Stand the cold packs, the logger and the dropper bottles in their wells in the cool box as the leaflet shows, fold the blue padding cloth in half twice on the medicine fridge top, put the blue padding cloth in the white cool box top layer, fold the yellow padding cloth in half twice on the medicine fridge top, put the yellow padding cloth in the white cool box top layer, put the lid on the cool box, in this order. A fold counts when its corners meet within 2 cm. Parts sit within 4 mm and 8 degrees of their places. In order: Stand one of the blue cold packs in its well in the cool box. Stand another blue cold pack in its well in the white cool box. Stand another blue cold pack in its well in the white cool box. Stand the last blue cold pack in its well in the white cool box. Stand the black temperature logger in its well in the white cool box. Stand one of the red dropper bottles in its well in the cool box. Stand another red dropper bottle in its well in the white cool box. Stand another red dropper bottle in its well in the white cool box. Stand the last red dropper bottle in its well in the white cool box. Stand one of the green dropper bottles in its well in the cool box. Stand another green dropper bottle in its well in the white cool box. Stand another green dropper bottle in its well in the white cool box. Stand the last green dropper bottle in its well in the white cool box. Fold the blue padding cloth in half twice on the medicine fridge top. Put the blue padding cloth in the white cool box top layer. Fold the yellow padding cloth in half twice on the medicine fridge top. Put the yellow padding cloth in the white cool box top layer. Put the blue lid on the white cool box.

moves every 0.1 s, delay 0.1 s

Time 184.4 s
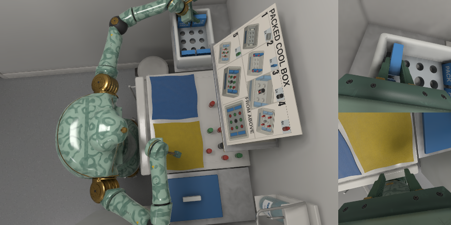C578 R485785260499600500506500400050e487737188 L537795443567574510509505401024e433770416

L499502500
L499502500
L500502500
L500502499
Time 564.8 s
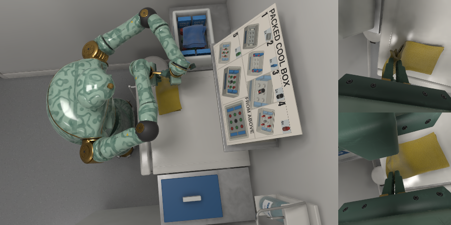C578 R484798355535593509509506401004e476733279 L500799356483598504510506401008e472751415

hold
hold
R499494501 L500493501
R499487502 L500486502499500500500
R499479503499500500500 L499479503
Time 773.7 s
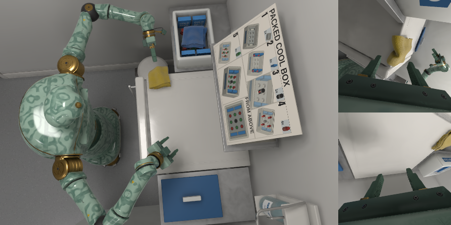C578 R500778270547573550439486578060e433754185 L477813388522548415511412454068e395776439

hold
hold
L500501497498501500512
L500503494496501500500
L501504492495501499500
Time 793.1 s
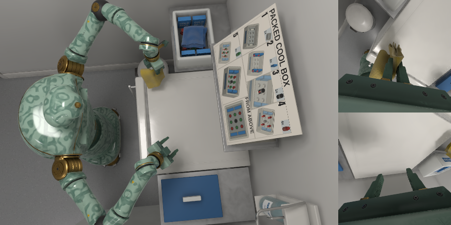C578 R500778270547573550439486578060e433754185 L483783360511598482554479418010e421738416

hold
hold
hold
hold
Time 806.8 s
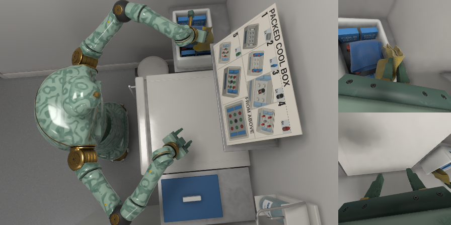C578 R517778280547573550439486578060e449755195 L541763402555570546582466454010e447733410

L498509503
L495508505
L493505508
L492502509
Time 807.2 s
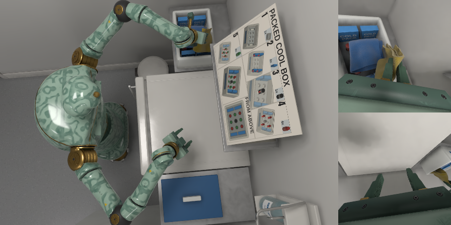C578 R517778280547573550439486578060e449755195 L541766402555570546582466454010e447734412

L491501510
L491502509
L492502509
L494501507
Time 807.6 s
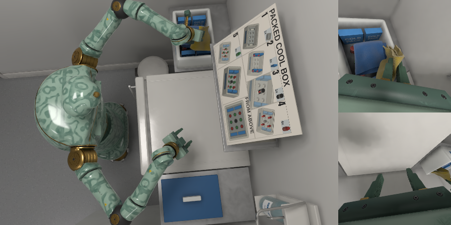C578 R517778280547573550439486578060e449755195 L537768407555570546582465454010e444735416

L495500505
L496499503
L498499502500500500500
hold
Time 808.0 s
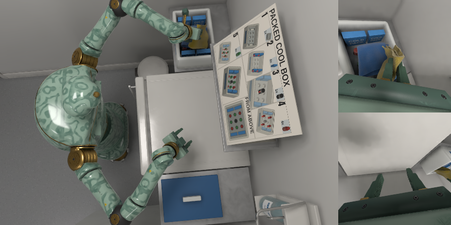C578 R517778280547573550439486578060e449755195 L535768409555570546582465454010e442735419

hold
hold
hold
hold
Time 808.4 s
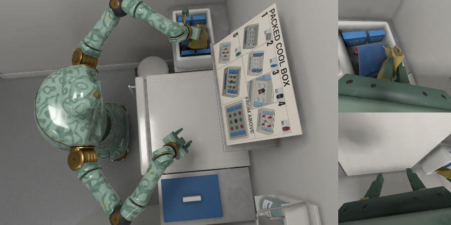C578 R517778280547573550439486578060e449755195 L535768409555570546582466454010e442735419

hold
hold
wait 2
L498500502500500499500
L496501504499500497500
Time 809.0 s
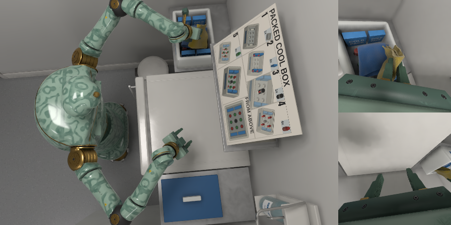C578 R517778280547573550439486578060e449755195 L535768409555570546582466454010e442735419

L495502506499501496500
L494502508499501495500
L494503508499501495500
L494503508498501495500
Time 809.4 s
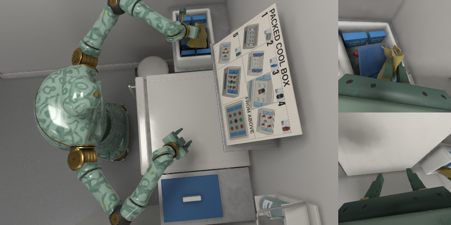C578 R517778280547573550439486578060e449755195 L533769411559567545580462453010e439737423

L494503508498501496500
L494503508498501495500
L494503507499501495500
L494503506499501496500
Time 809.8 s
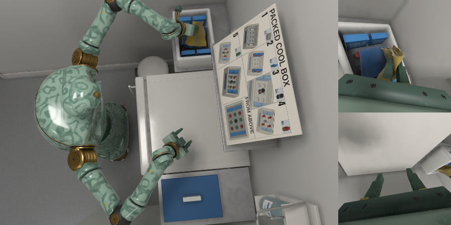C578 R517778280547573550439486578060e449755195 L531771415564564542576455453010e435740429

L496501504499501497500
L497500503
hold
hold
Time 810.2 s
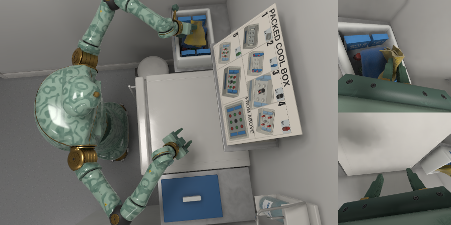C578 R517778280547573550439486578060e449755195 L529772417567562541574452453010e432742432

hold
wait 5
L501496499
L502491498499499500500
L504485497498497501500
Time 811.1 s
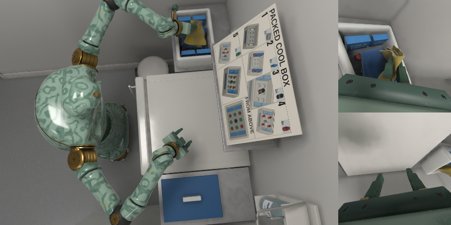C578 R517778280547573550439486578060e449755195 L529772417567562541574452453010e432742432

L504482497498497501500
L505481497498497501500
L505481497498497501500
L506480497498497501500
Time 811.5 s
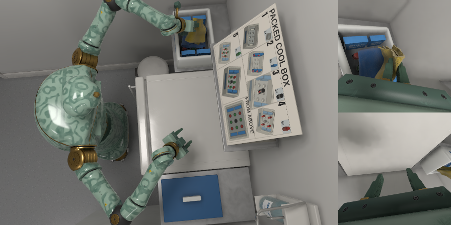C578 R517778280547573550439486578060e449755195 L531766416564564542576452456010e434738428

L506481497498496501500
L507482498497496500500
L509484500496495499500
L511487502494494497500
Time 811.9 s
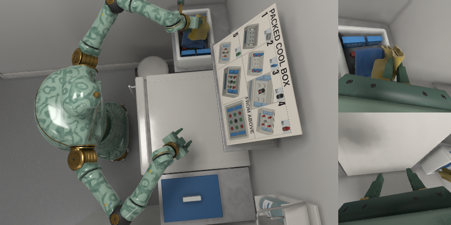C578 R517778280547573550439486578060e449755195 L534758415561567543579452462010e438735422

L513489503493494496500
L515491504493494495500
L515494505492493495500
L516496506493493495500
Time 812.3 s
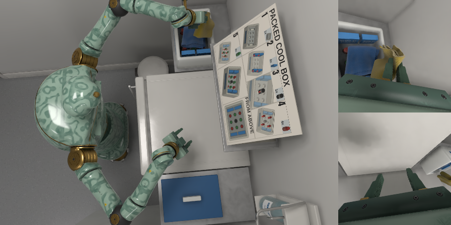C578 R517778280547573550439486578060e449755195 L539753416560568542580447473010e442734418

L517498507493494494500
L517500507494495494500
L516503508494495495500
L515503507495496495500
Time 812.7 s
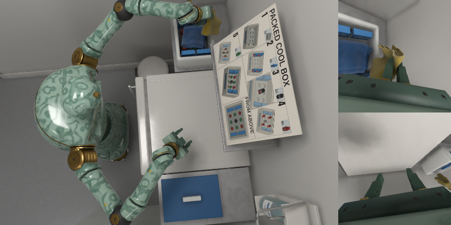C578 R517778280547573550439486578060e449755195 L547752419561568540577438487010e447737414

L513503506496496496500
L509502504497497497500
L506501502498498498500
L503500501
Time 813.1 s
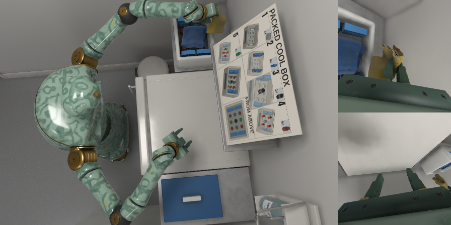C578 R517778280547573550439486578060e449755195 L553754422562567540575434495010e451739411

hold
hold
hold
hold
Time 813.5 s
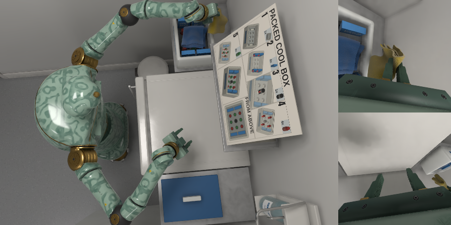C578 R517778280547573550439486578060e449755195 L554754422563567540574433496010e452740411

hold
hold
L500499500498498498500
L501500500497496497500
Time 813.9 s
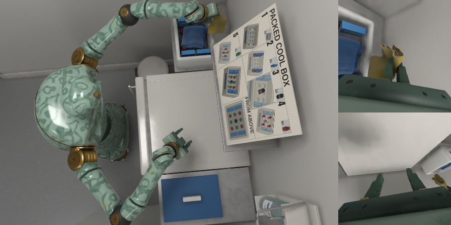C578 R517778280547573550439486578060e449755195 L554754422563567540574433496010e452740411

L503501500496493496500
L504501499495492496500
L504501499495492495500
L504501500495492495500
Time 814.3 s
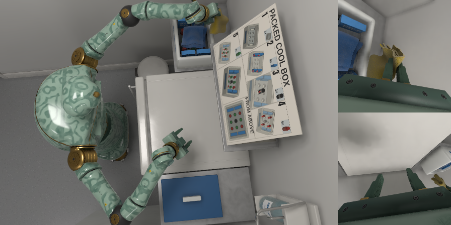C578 R517778280547573550439486578060e449755195 L555755422562566541571430506010e453740409

L503502500495491495500
L502504500495491495500
L501508499496492496500
L501512500496493496500e500501501
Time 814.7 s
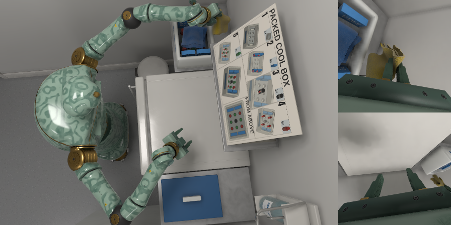C578 R517778280547573550439486578060e449755195 L557756422562565544564426519010e455742408

L500513500496493497500e499503502
L499513500496494497500e499504504
L498513499497494497500e501505504
L499511499497495497500
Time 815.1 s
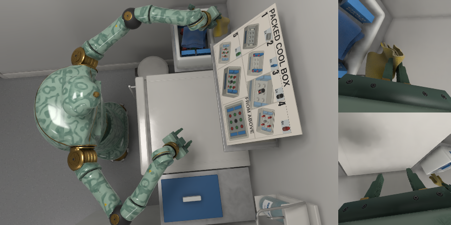C578 R517778280547573550439486578060e449755195 L557762422561564547558424529010e455743408

L499506500498496498500
L498504500498498499500
L499502500
hold
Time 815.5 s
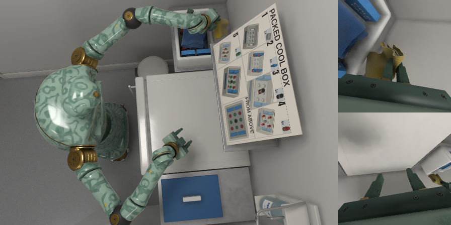C578 R517778280547573550439486578060e449755195 L557765422560564548554423535010e455744410

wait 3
L499499500
hold
hold
L497500501
L495502502
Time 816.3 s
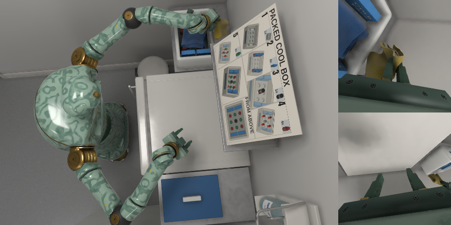C578 R517778280547573550439486578060e449755195 L557766422560564548554424535010e455745410

L494504503499501500500
L492505504498502500500
L492505503498503500500
L491505504498503500500
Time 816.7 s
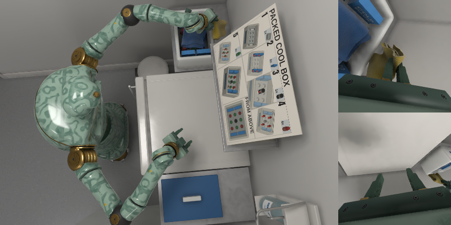C578 R517778280547573550439486578060e449755195 L555768423561565546555424535010e453745414

L491505504498502500500
L492505504498502500500
L492505503498502500500
L492505503498502500500
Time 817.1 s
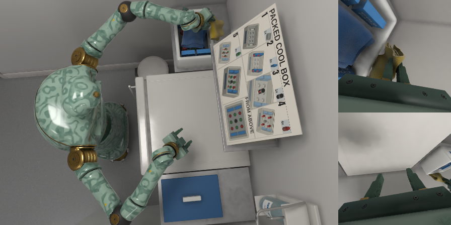C578 R517778280547573550439486578060e449755195 L551770424563566542556425534010e449746419

L492504503499502500500
L493504503499502500500
L495503503
L497502502499501500500
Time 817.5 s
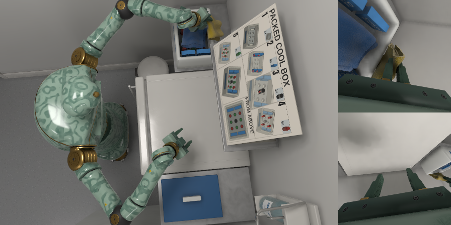C578 R517778280547573550439486578060e449755195 L549772425564566539557425534010e445748424

L498500501
hold
hold
hold
L497501500500502500500
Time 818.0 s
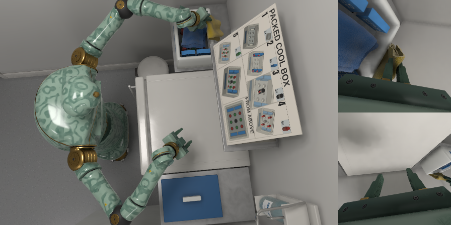C578 R517778280547573550439486578060e449755195 L548773426564567538557425534010e445748425

L494503500500504500500
L491506501499507500500
L490507501499509501500
L490508501499509501500
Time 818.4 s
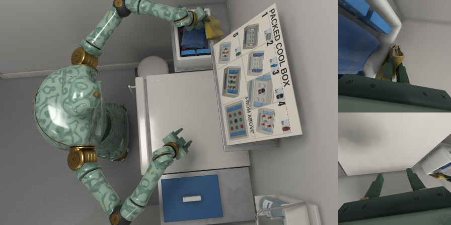C578 R517778280547573550439486578060e449755195 L546775426567567533560425529010e442750428

L490508501500509501500
L489509501499510501500
L489508501499510500500
L489508501499510500500
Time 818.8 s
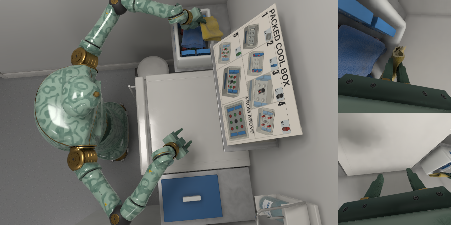C578 R517778280547573550439486578060e449755195 L541779426570568523564426522010e436753434

L489508500500509501500
L489507500500509501500
L491506500500508500500
L493504501500506500500
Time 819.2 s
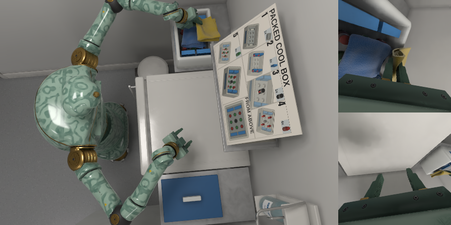C578 R517778280547573550439486578060e449755195 L537782427572568514567427513010e430757439

L496503501500504501500
L498501500
hold
hold
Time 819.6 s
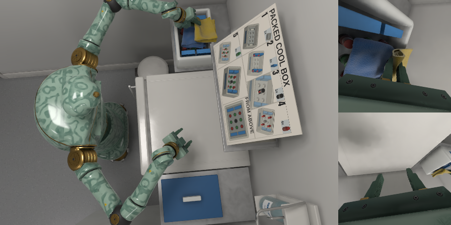C578 R517778280547573550439486578060e449755195 L536783427572568510568427511010e428758440

hold
L499499500500501503500
L498499499500501506500
L498499499500501509500
L498499498499501511500
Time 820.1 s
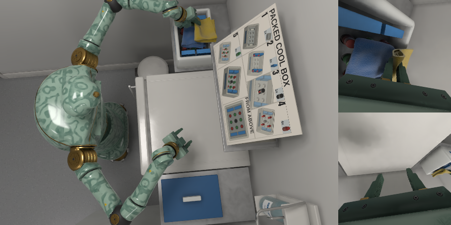C578 R517778280547573550439486578060e449755195 L536783427568572510572431510010e429757440

L498499498499501513500
L498499498499501513500
L498498498499501513500
L498499499499501513500
